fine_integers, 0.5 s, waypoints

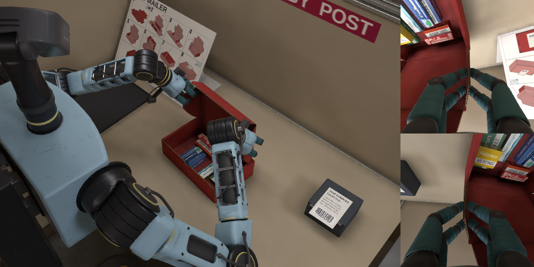R 518 -133 995, 60 13 -79, -23 97 -1, 0, tips 18 -9 132, 19 5 131, -19 8 131, -19 -7 130. L 522 125 995, 60 -15 -79, 25 97 1, 0, tips 18 8 131, 19 -6 131, -19 -8 131, -19 6 130. Base. Camera -88 -618 1919, 43 49 -76, 75 -66 0
51757,-13297,99527,-2906,24593,829,0,1821,-937,13160,1857,478,13088,-1857,765,13132,-1857,-694,13021,52204,12520,99466,3189,24600,-944,0,1833,818,13135,1857,-592,13077,-1857,-836,13061,-1857,632,13003,0,0,0

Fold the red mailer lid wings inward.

50759,-11939,98039,1898,22087,-463,0,1838,24,12786,1857,-565,12595,-1857,-503,12585,-1857,3,12724,51034,11039,97977,-1652,22151,295,0,1850,-48,12710,1857,541,12514,-1857,107,12638,-1857,-242,12593,1,-7,-2
